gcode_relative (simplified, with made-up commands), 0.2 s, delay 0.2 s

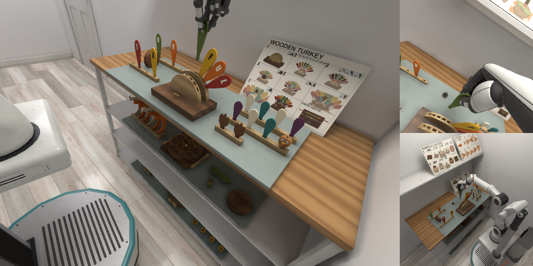R 714 15 1173, 5 12 -99, 98 18 7, 1, tips 22 56 177, 31 78 178, 5 78 179, -14 57 94, -31 56 85. Base. Camera 219 -557 1297, 54 54 -65, 77 -62 12

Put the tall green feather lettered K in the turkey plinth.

G91 G1 X-2.8 Y-6.4 Z-10.7
